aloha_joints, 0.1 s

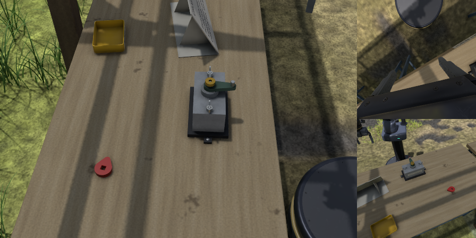R joints 24 24 93 0 63 -24, 431 -162 214, 0 0 -100, 0 100 0, 110. Torso joints 564. Base. Camera 405 1072 958, 24 -62 -75, -93 -36 -1
[0.411, 0.416, 1.620, 0.000, 1.105, -0.411, 1.00, 0.564, 0.000, 0.000, 0.000]

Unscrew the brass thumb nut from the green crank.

[0.410, 0.417, 1.619, -0.001, 1.107, -0.410, 1.00, 0.564, 0.052, -0.005, 0.064]
